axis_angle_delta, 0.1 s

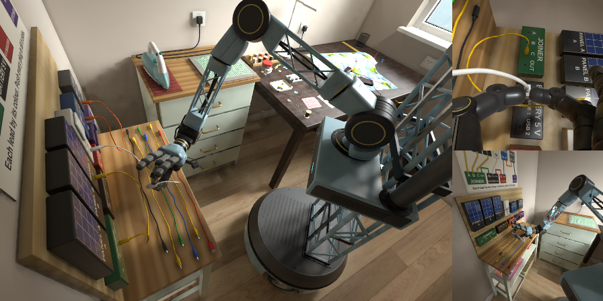R 650 398 867, -5 100 0, -5 0 100, 3, tips 0 -15 157, 30 94 177, 0 11 160, -30 95 177. Base. Camera 335 702 1519, 18 -64 -75, -92 -37 10

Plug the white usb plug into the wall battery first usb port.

position: 2.9 3.4 -0.3; rotation: -0.17 -0.32 -0.93 0.4; gripper: 0.0; thumb: 0.0 1.1 -0.6; index: 0.0 -0.1 0.0; middle: 0.0 -2.0 -1.3; ring: 0.0 0.0 0.0
base: 0.0 0.0 0.0
